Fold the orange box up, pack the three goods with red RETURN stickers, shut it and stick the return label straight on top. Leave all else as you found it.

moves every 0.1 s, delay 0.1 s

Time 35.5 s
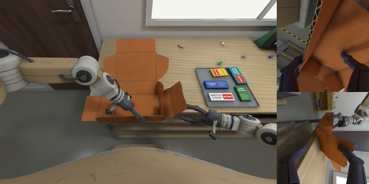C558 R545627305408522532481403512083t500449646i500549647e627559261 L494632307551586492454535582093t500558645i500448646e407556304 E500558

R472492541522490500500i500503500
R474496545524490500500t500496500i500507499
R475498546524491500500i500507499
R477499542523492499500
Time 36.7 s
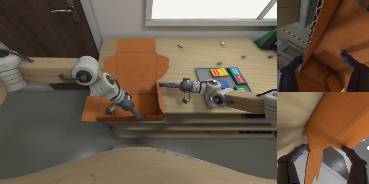C558 R524623340402508516484421440098t500446646i500560646e599574284 L494632307551586492454535582093t500558645i500448646e407556304 E500558

R497500500500499500500
R495500500500496502500i500492501 L495513492
R492500499500493503500t500503500i500492501e471516503 L495513493
R489500497500491504500i500493500 L494513494
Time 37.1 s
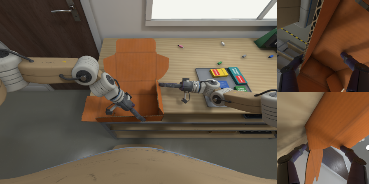C558 R524623341401506513487421440094t500446646i500556646e596576285 L494632307551586492454535582093t500558645i500448646e407556304 E500558

R488498494501492502500 L494512494
R489494489503497499500t500503501i500491501
R490490485505500495500t500505501i500490501
R493490482504503492500t500509500i500488500
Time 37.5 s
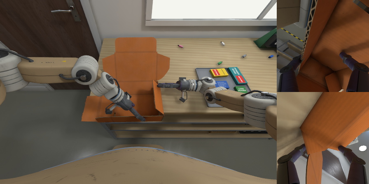C558 R520622338400503504495422438086t500447646i500550646e589579286 L494632307551586492454535582093t500555645i500445646e407555303 E500558

R494493482504504488500t500511500i500488500
R494497484506503484500t500512499i500488499e525455511
R494500486509502482500t500513499i500487499e520460507
R493503488513501481500t500511499e513469505
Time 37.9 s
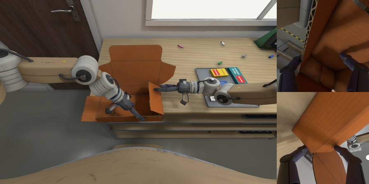C558 R518620333402520510479429433066t500455646i500538646e602561291 L494632307551586492454535582093t500555646i500445646e406556303 E500558

R493505491515500480500t500510499i500492499e508476504 L496512491
R495506493514498481500t500507500i500496500e504483503 L496512491
R497505496510499481500t500505500i500500501e503486502 L497512489
R499503499504503481500t500503500i500502500e502488502 L497512488
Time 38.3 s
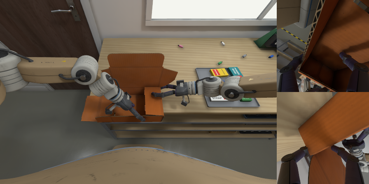C558 R516623330411543517462453421052t500461646i500530646e607550292 L494632307551586492454535582092t500555646i500446646e407556303 E500558

R500501501499508481500t500501500i500503500e500488503 L497512486
R502499500494513482500t500498500i500506500 L497512486
R503498497491515484500t500493500i500509501
R503497493491514487500t500492500i500509501 Lt500495501i500503500
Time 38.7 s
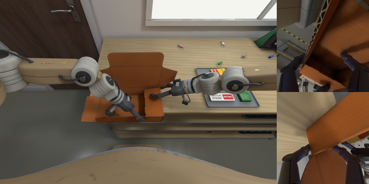C558 R517624331428565525442465426058t500461646i500536646e608544293 L494632306551586493454535582093t500558645i500449646e407556303 E500558

R501497491491513490500t500498500i500505501 L496513489
R499498491492511494500
R498499491493509497500t500503500i500496500
R498499491494508498500t500514499i500479497
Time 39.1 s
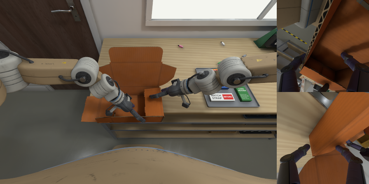C558 R519624328444578528425466444072t500456646i500544647e604538296 L494632306551586493454534582092t500558645i500449646e407556303 E500558

R498498492495507499500t500527495i500460490
R498498493495507499500t500532490i500454483
R498499494496506499500t500491501i500512502
R497499494497504499500t500483502i500528505
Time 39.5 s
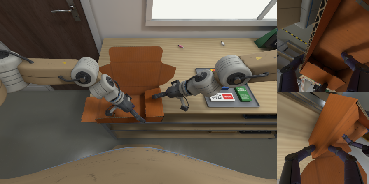C558 R519623325448581528418463456026t500474644i500517642e603537297 L494633306551586493454534582092t500558645i500449646e407556303 E500558

Rt500480502i500534505
R498499498499501500500t500493500i500522500
Rt500501500i500513499
Rt500504500i500505499
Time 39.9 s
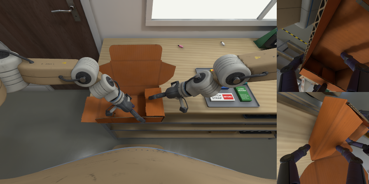C558 R519623323450582527416462461075t500456646i500547647e602537298 L494633306551586493454535582092t500558645i500449646e407556303 E500558

Ri500499500
Ri500495501
Ri500493501
Ri500491501
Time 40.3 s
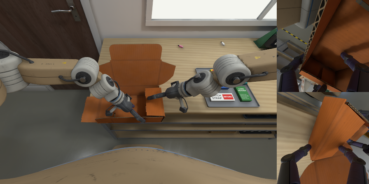C558 R519623323450582527416461461076t500460646i500552646e602537298 L494633306551586493454534582092t500558645i500449646e407556303 E500558

Ri500490500
Ri500490500
Ri500490500
Ri500490500
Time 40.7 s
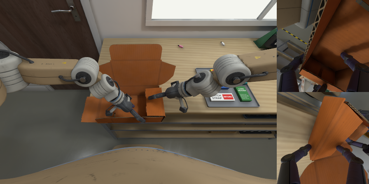C558 R519623323449582527416461461069t500460646i500545647e602537298 L494633306551586493454535582092t500558645i500448646e407556303 E500558

Ri500491500
Ri500492499
Ri500492499
hold
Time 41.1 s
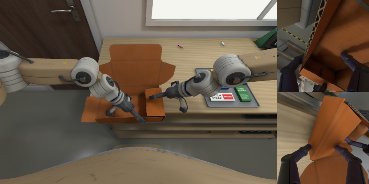C558 R519623323449582527416461461064t500460646i500541647e602537298 L494633306551586493454535582092t500558645i500448646e407556303 E500558

hold
R499500498499502499500t500503500i500494500 L497512490
R499500496498506499500t500506499i500490499 L497512489
R498500493496511499500t500516497i500476495e492496506 L497512488
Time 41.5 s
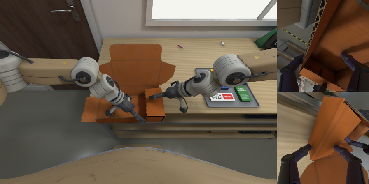C558 R519623323450582527416461463062t500460646i500539646e602537298 L494633306551586493454534582092t500558645i500449646e407556303 E500558

R498500491494515499500t500520496i500470492 L497512487
R497500489493517499500t500513498i500478495
R496501489493517497500t500511499i500488499
R494503490496514492500t500505500i500499502
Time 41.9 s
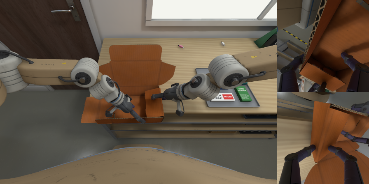C558 R518623320456585531410460484031t500473644i500520643e597536300 L494632305551586493453534582093t500559645i500449646e407556303 E500558

R494507492500510486500t500503500i500503502
R493511495504505482500i500502501
R494514498507503479500i500499500
R497516499508502481500
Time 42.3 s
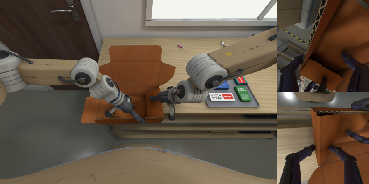C558 R518626318477591536403476498034t500473645i500524645e577532308 L494632305551586493453534582093t500558645i500449646e407556303 E500558

R499516499507501485500i500495500e446509498
R501515499505501490500
R503514499504501493500i500490499
R505513499503500496500
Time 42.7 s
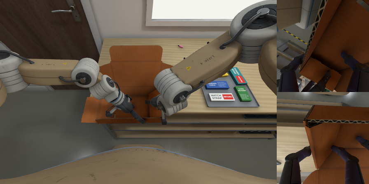C558 R518631319496589545400496499043t500471645i500531646e555534308 L495633305551586493454535582093t500558645i500449646e408556304 E500558

R506512500502500497500
R507509500
R508509499501500497500
R508509500502500497500
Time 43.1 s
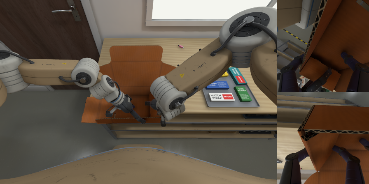C558 R518633319498587549400498499045t500473645i500534645e553537308 L495633305551586493454535582092t500558645i500449646e408556304 E500558

R509509500
R510509500501501497500
R510508500501501497500
R510508500
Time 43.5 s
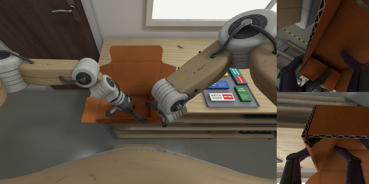C558 R519633320497585552400497499045t500475645i500537645e553538308 L495633305551586493454535582092t500558645i500449646e408556304 E500558

R509508500501501496500
hold
R508506500
R508505501
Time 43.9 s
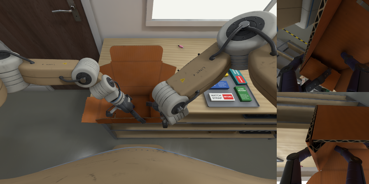C558 R520633319496584554400496499046t500476644i500539645e553538308 L495633305551586493454535582092t500558645i500449646e408556304 E500558

R508505501
hold
R501499499500500500500 L501499499500500500500
hold
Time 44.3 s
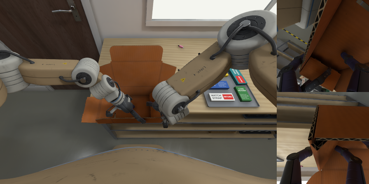C558 R520633319497585553400497499047t500476644i500540646e553538308 L495633305551586493454535582092t500558645i500449646e408556304 E500558

Rt500502500i500485499
Rt500506499i500487498
Rt500507499i500487498
Rt500508498i500486497
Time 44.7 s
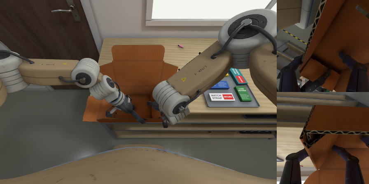C558 R520632319496584554400496499043t500473645i500532647e552538307 L495633304551586493454534582087t500553646i500449646e408556303 E500558

R504503498499500498500t500509497i500485497 L500504497496499499500
R508504499499500496500t500510497i500483497 L498511494492498499500
R508504500499500496500i500482496 L497513493492499499500
R506503499499500497500t500508498i500478495 L497514491
